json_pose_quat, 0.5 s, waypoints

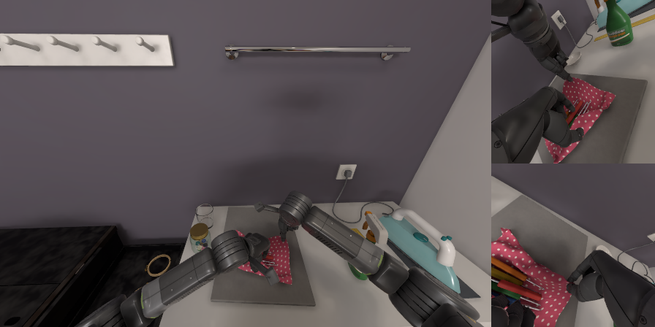R 525 -117 304, -14 3 -99, 97 -19 -14, 0, tips 13 39 124, 17 52 126, 6 45 63, -10 43 56, -22 42 51. L 435 -31 290, 9 -6 -99, -83 55 -11, 22, tips 15 -21 124, 15 -73 125, 6 -44 74, -10 -40 66, -21 -39 60. Base. Camera 94 3 820, 89 4 -45, 4 -100 0
{"right": {"position": [0.525, -0.117, 0.304], "rotation": [0.055, -0.769, -0.636, 0.044], "gripper": 0.000, "thumb": [0.013, 0.039, 0.124], "index": [0.017, 0.052, 0.126], "middle": [0.006, 0.045, 0.063], "ring": [-0.010, 0.043, 0.056], "little": [-0.022, 0.042, 0.051]}, "left": {"position": [0.435, -0.031, 0.290], "rotation": [0.024, -0.471, 0.880, -0.048], "gripper": 0.022, "thumb": [0.015, -0.021, 0.124], "index": [0.015, -0.073, 0.125], "middle": [0.006, -0.044, 0.074], "ring": [-0.010, -0.040, 0.066], "little": [-0.021, -0.039, 0.060]}, "base": [0.000, 0.000, 0.000]}

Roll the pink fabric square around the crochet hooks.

{"right": {"position": [0.525, -0.118, 0.305], "thumb": [0.016, 0.054, 0.119], "index": [0.020, 0.037, 0.120], "little": [-0.021, 0.041, 0.051]}, "left": {"position": [0.435, -0.030, 0.289], "rotation": [0.024, -0.471, 0.881, -0.048], "thumb": [0.015, -0.022, 0.124], "little": [-0.021, -0.039, 0.059]}}
